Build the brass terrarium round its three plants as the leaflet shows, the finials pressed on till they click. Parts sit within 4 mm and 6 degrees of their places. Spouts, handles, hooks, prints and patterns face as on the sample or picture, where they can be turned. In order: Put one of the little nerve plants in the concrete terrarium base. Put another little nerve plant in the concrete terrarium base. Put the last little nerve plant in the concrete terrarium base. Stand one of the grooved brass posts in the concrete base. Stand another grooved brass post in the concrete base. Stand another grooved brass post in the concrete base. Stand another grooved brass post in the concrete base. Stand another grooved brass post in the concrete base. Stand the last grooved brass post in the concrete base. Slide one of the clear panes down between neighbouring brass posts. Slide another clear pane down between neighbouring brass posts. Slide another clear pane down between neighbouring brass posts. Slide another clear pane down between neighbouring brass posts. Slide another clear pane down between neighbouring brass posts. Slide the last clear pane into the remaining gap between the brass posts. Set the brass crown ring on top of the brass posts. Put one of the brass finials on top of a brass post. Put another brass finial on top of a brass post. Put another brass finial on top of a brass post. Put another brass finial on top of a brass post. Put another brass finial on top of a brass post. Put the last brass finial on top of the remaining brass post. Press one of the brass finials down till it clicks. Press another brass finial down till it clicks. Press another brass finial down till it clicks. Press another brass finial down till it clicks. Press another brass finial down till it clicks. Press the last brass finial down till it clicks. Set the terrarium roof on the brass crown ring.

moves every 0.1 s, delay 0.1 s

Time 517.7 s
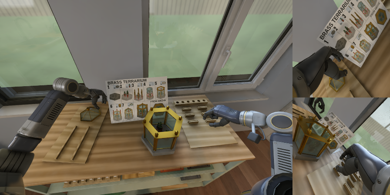C541 R576613328477594526439465571013t515527624i515566625m507543574r490540566l479540559e597621239 L427618364501600500467500406038t515480624i523426625m506427625r490460566l479460560e391596272

L454518521501490500500
L456519521500490501500
L460520521500491501500
L467520519501492501500
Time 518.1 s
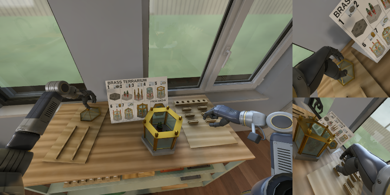C541 R576613328477594526439465571013t515527624i515566625m507543574r490540566l479540559e597621238 L404627374501600499484499401038t515480624i523426625m506427625r490460566l479460560e392594275

L474519516501494500500
L482517511501496500500
L490514506501497501500
L496510502
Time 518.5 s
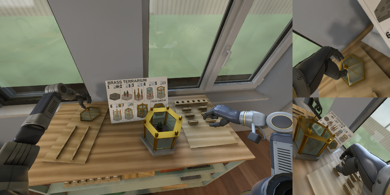C541 R576613328477594526439466571013t515527624i515566625m507543574r490540566l479540559e597621238 L394635380501600500491500400038t515480624i523426625m506427625r490460566l479460560e395594278

L499505500
L500502499
hold
hold
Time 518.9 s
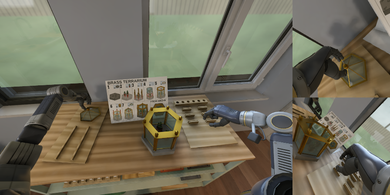C541 R576613328477594526439465571013t515527624i515566625m507543574r490540566l479540559e597621238 L393638381500600500493500400038t515480624i523426625m506427625r490460566l479460560e396595278

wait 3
L501499499
hold
hold
L500499499
hold
Lt500498500i500502500m500502500
L499505499t500495500i500504500m500505500
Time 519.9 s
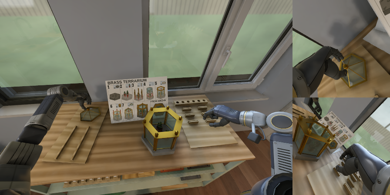C541 R576613328477594526439465571013t515527624i515566625m507543574r490540566l479540559e597621238 L393638381500600500493500400037t515480624i523427625m506427625r490460566l479460560e396595278

L499512499i500504500
L499516498t500495500i500504500m500505500
L499516498t500495500i500504500m500505500
L500510499i500504500m500505500
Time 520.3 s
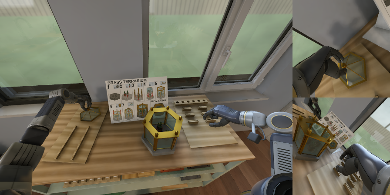C541 R576613328477594526439465571013t515527624i515566625m507543574r490540566l479540559e597621238 L393643381500600500493500400027t515474625i523431625m506433625r490460566l479460560e397596278

Lt499495500i500505500m500505500
L500500499t499496500i500504500m500505500
Lt500495500i500505500m500505500
Lt500501500i500505500m500505500
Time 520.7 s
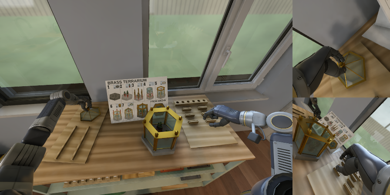C541 R576613328477594526439465571013t515527624i515566625m507543574r490540566l479540559e597621238 L393645381500600500493500400016t515469625i523438625m506439626r490460566l479460560e397597278

Li500505500m500500499
Li500505500m500499499
Li500505500
Lt500492498i500502499m500504499r500500499
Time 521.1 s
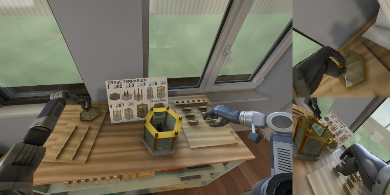C541 R576613328477594526439465571013t515527624i515566625m507543574r490540566l479540559e597621238 L393645381500600500493500400016t515472625i524442626m506439625r490460566l479460560e397597278

Lt501486496i499503498m500506498r500500497l500500497
Lt501489497i499502498m500505499
Lt501489498i499503499r500500497
Lt501488497i499505498m500506498r500500497l501499498
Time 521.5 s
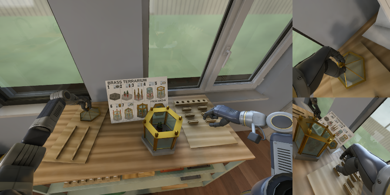C541 R576613328477594526439465571013t515527624i515566625m507543574r490540566l479540559e597621238 L393645381500600500493500400013t515469624i524442625m506440625r490460563l479460557e397597278

Lr500500497l501499498
Lm499507497r500500497l501499498
Lr500500497l500500498
Ll500500498
Lr500499498l500500498
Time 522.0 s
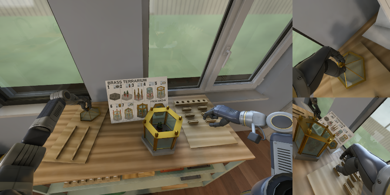C541 R576613328477594526439465571013t515527624i515566625m507543574r490540566l479540559e597621238 L393645381500600500493500400012t515469624i524442625m506441625r490460559l479459554e397597278

hold
Lr500499498l500499498
L500498498t501490497i499504499m500506498r499499499
L500496498t501491497i499503499r499499499
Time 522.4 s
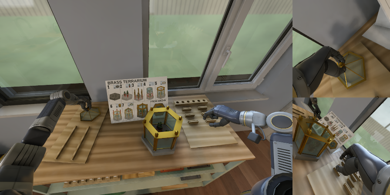C541 R576613328477594526439465571013t515527624i515566625m507543574r490540566l479540559e597621238 L393645381500600500493500400012t515469624i523442625m506441625r490459557l478458551e397597278

L501491498t501492498m500505498r500498499e496494501
L502484496
L506477490500502500500t500491498
L511473483500503500500m500506498
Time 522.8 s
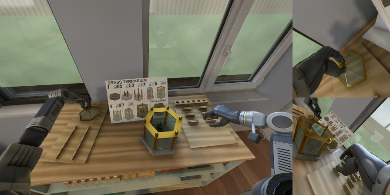C541 R576613328477594526439466571013t515527624i515566625m507543574r490540566l479540559e597621238 L394640379500600500492500400013t515469624i523442625m506441625r490457556l478458551e395596276

L517470476500504500500t500489497i500504499m500506497
L522469469500506500500
L527470465499507500500
L531471463499508499500t500490497e489502482
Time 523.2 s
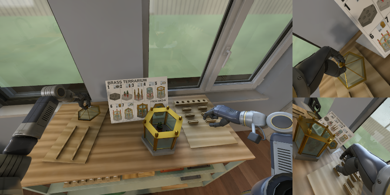C541 R576613328477594526439465571013t515527624i515566625m507543574r490540566l479540559e598621238 L403627367500600500484500401012t515469624i524442625m506441625r490457556l478458551e390598268

L534472462499508499500
L536474463499509500500
L538475465500509500500
L540476466500509499500
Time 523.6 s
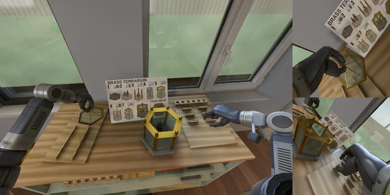C541 R576612328477594526439465571013t515527624i515566625m507543574r490540566l479540559e598621239 L418616352499600501472500404012t515469624i524442625m506441625r490457556l478458551e386599262

L542477468499510499500e498496501
L544477470499510499500e498492506
L546477473499510500500
L547478475499510500500
